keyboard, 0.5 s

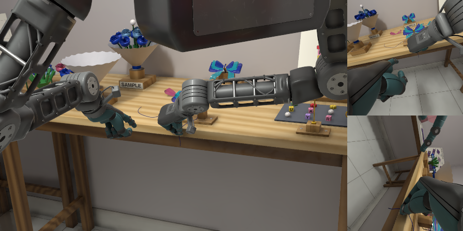R -16 551 1362, 26 75 61, -92 0 39, 0, tips 15 44 125, 17 53 126, 6 44 69, -10 41 61. L -157 515 1191, 28 95 -12, -14 -9 -99, 0, tips 30 -82 89, 28 -146 94, 5 -41 64, -10 -38 59. Base. Camera 1348, -2 34 94, 100 6 0

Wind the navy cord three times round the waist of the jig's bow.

R> d2 r57 s10 k17 q12 j9
